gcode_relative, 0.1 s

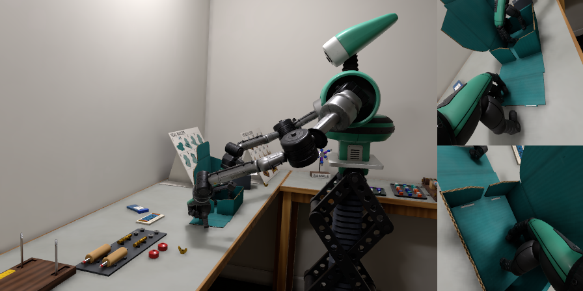R 479 22 824, -23 -19 -95, 82 49 -29, 41, tips 15 18 124, 23 71 125, 7 76 125, -10 40 66, -21 39 60. L 486 290 804, -4 -12 -99, -44 90 -9, 25, tips 16 -19 107, 16 -74 108, 6 -43 74, -10 -40 67, -22 -39 60. Base. Camera 128 1681 1292, 22 -97 -14, -97 -23 5

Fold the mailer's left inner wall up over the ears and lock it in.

T1 G91 G1 X0.0 Y0.0 Z0.0 A0.0 B0.0 C0.0 S61.2
T1 M100 (index) 0.1 1.1 -0.7
T2 G91 G1 X0.2 Y0.5 Z-2.1 A0.0 B0.0 C0.0 S24.8
